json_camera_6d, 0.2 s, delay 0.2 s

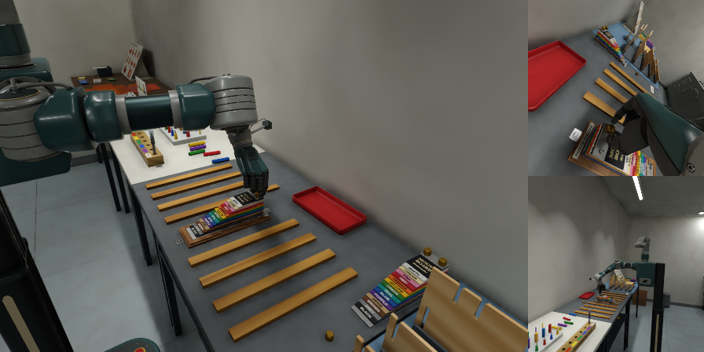R -19 48 966, 0 88 47, 52 40 -76, 12, tips 13 27 125, 17 63 126, 6 45 75, -10 41 66, -21 40 60. Base. Camera 598, 0 -88 -47
{"arm": {"position": [-0.019, 0.048, 0.966], "rotation": [0.856, -0.240, 0.459, 0.518, 0.399, -0.757], "gripper": 0.012, "thumb": [0.013, 0.027, 0.125], "index": [0.017, 0.063, 0.126], "middle": [0.006, 0.045, 0.075], "ring": [-0.010, 0.041, 0.066], "little": [-0.021, 0.040, 0.060]}, "base": [0.000, 0.000, 0.000]}

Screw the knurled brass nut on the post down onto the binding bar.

{"arm": {"position": [-0.019, 0.048, 0.965], "rotation": [0.856, -0.240, 0.458, 0.517, 0.399, -0.757], "gripper": 0.000, "thumb": [0.004, 0.037, 0.124], "index": [0.027, 0.053, 0.124], "middle": [0.006, 0.045, 0.074], "ring": [-0.010, 0.041, 0.065], "little": [-0.021, 0.040, 0.060]}, "base": [0.000, 0.000, 0.000]}
